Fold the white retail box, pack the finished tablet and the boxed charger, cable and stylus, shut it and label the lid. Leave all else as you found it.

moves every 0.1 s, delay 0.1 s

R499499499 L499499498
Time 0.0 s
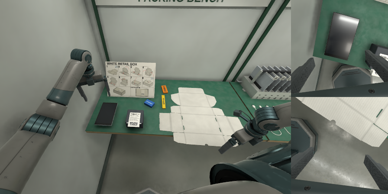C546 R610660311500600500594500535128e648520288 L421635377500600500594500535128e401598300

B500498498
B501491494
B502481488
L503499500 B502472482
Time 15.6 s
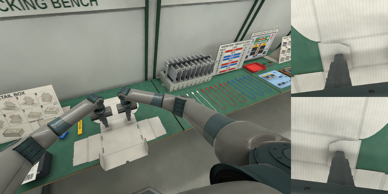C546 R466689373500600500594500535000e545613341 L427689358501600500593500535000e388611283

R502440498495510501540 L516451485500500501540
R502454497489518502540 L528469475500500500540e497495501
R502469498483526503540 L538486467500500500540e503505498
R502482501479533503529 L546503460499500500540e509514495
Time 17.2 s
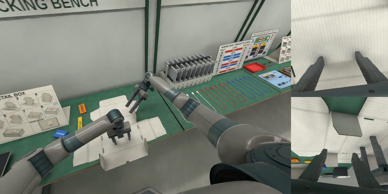C546 R466665378438566458537478410062e558619337 L459692333500600500593500536079e395624278

R500496512475541505500
R501498512476539504500 L500508498
R502503511479535504500
R501513509483527504500
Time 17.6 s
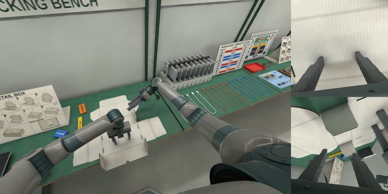C546 R466664382422555471502457410062e565625331 L459692333500600500593500536079e395623278

R501523506488519503500
R500534503493511502500
R500539501
R499531500
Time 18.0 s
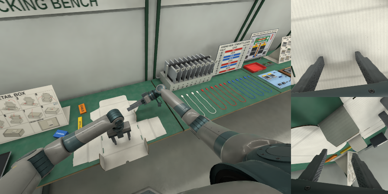C546 R466672384415550482486445418062e568632324 L459692333500600500593500536080e394623278

hold
hold
hold
hold
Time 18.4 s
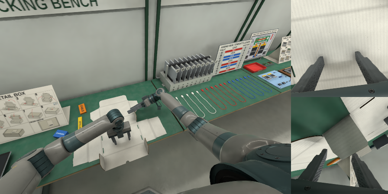C546 R466678384415549482485445418062e565634322 L459692333500600500593500536080e395623278

R500502498501501499500
R501504496
R502504492
R503501490
R503499491
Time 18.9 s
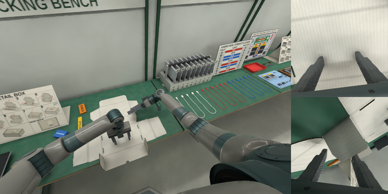C546 R466679383415550483484445418062e566635321 L459692333500600500593500536080e395623278

R503498493
R502495495501501501500
R502492494502501502500
R503487490505502504500
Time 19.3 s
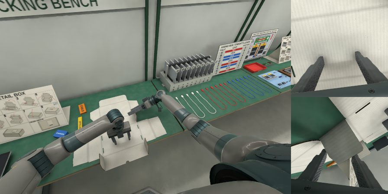C546 R467679381415550484484446418063e569636319 L459692333500600500593500536080e395623277

R505482486506503505500
R506479481507504506500
R507479478506505506500
R508481476506507508500
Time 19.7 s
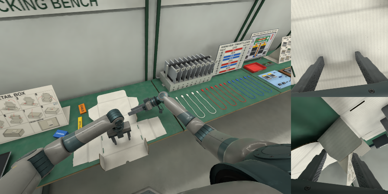C546 R468674377412547490483450415063e575639313 L459692332500600500593500536080e395623277

R508484475506509510500e527517458
R510487473506510512500
R510490472506510513500
R511493471505508514500
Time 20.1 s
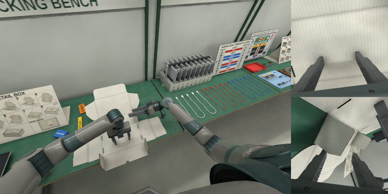C546 R471667370407536504480456413063e585645297 L459692333500600500593500536080e394623278

R511495471504507513500
R511498471502506512500
R511501472501505511500
R511505472501504512500
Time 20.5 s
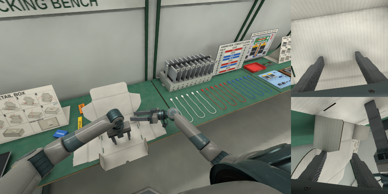C546 R475665362403522513479458412063e588650281 L459692333500600500593500536080e394623278

R510508473501503511500
R508508480500502508500
hold
hold
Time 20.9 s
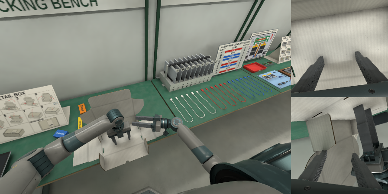C546 R478666355402510517480457412062e587653269 L459692333500600500593500536080e394623278

hold
R499503498499500500500
hold
hold
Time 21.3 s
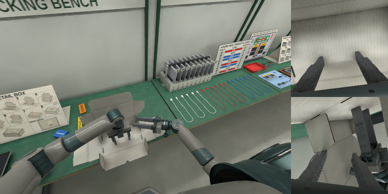C546 R478666354402509518480457412062e586653269 L459692333500600500593500536080e394623278

R500503499
hold
R500504499 L503501496500500500460
R500507498 L509487490500500500460e499496503
R500509497 L519478481500500500460
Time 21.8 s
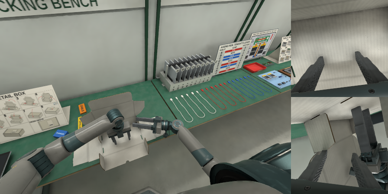C546 R478666354402508518480457412062e586653269 L459692333500600500593500536078e394623278

R501511496 L530474471500500500460
R501512496 L540479461500500500461
L546486455
L548489454e528514502
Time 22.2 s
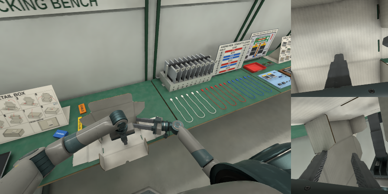C546 R479668353402507518481458411061e585654267 L469685323500600500593500536000e398626278

L548490455e526503511
L549491457e525492522
L549491461e529489525
L550493474e535484530
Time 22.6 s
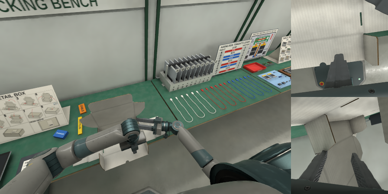C546 R479668353402507518481458411060e585654268 L485682310500600501593500536000e407625284

L551496494e543486528
L542497511e539487524
L524498519
L507494518
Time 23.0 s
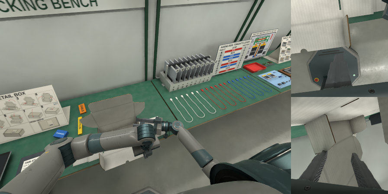C546 R478668353402507518481458411060e585654268 L499681307500600501593500536000e416622290

L497490516
L494485517
L492481522
L489479529500500500500
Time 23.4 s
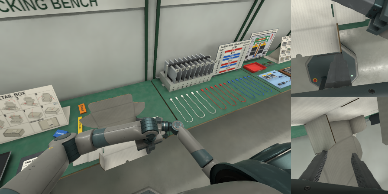C546 R479668353402507518481458411061e585654268 L500677313500600500593500536000e418618294

L486480535
L484485538
L483491541
L488497526
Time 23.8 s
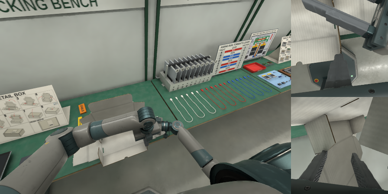C546 R478668354402507518481458411061e585654268 L497671321501600499594500535000e417614297

L498501500e499498501
L508508473
L513518458
L512528456
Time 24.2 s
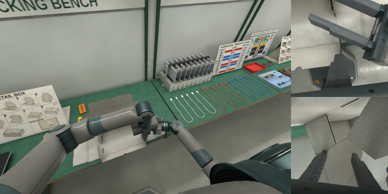C546 R478668353402507518481458411060e585654268 L497671323501600499593500536000e417614297

L508536460
L502543467
L494548473
L490543484
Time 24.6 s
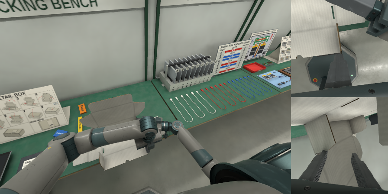C546 R478668354402507518481458411061e585654268 L500679311501600500594500535000e418620293

L490526494e492508491
L492503505
L493484513501500498500
L493475518502500493500
